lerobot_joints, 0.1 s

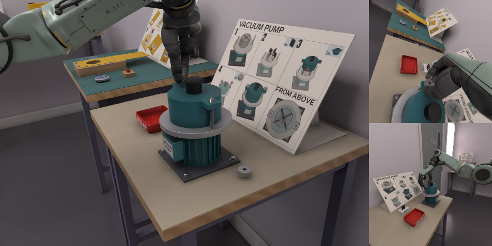R joints 19 31 83 35 -100 -63, 672 -79 199, 0 -1 -100, 58 82 -1, 20, tips 19 36 148, 30 75 150, 8 75 149, -13 51 67. Torso joints 737. Base. Camera 344 -696 405, 43 79 -44, 86 -50 -6
{"j1.pos": 19.2, "j2.pos": 31.1, "j3.pos": 83.3, "j4.pos": 35.4, "j5.pos": -100.3, "j6.pos": -63.3, "grip.pos": 18, "thumb_x.pos": 19.4, "thumb_y.pos": 35.5, "thumb_z.pos": 148.3, "index_x.pos": 30.5, "index_y.pos": 74.9, "index_z.pos": 149.7, "middle_x.pos": 7.7, "middle_y.pos": 75.2, "middle_z.pos": 149.4, "ring_x.pos": -13.3, "ring_y.pos": 50.6, "ring_z.pos": 67.4, "t1.pos": 737.0, "forward.pos": 0.0, "left.pos": 0.0, "turn_left.pos": 0.0}

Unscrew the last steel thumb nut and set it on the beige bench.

{"j1.pos": 19.1, "j2.pos": 38.3, "j3.pos": 70.4, "j4.pos": 38.9, "j5.pos": -107.8, "j6.pos": -81.7, "grip.pos": 5, "thumb_x.pos": 21.4, "thumb_y.pos": 58.8, "thumb_z.pos": 141.1, "index_x.pos": 28.8, "index_y.pos": 64.5, "index_z.pos": 146.5, "middle_x.pos": 7.3, "middle_y.pos": 63.9, "middle_z.pos": 144.8, "ring_x.pos": -13.3, "ring_y.pos": 50.2, "ring_z.pos": 68.1, "t1.pos": 737.0, "forward.pos": 0.0, "left.pos": 0.0, "turn_left.pos": 0.0}
